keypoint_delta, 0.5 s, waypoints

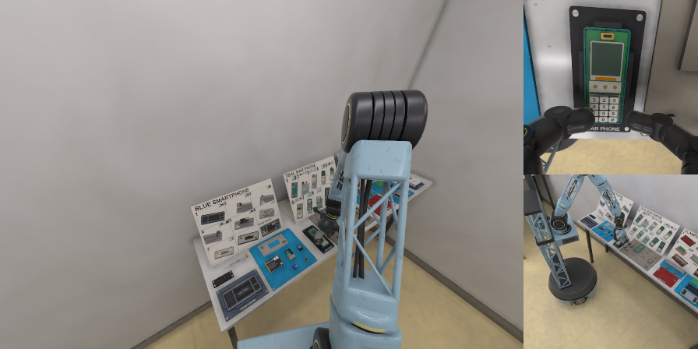R 326 779 557, 3 100 2, 85 -3 52, 33, tips 0 -29 158, 30 124 157, 0 27 160, -30 124 157. Base. Camera 1635, 0 56 83, 100 0 0

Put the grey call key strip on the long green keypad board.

R684490563471496535475496545t500500500i500500500m500501500r500500500 B500500500
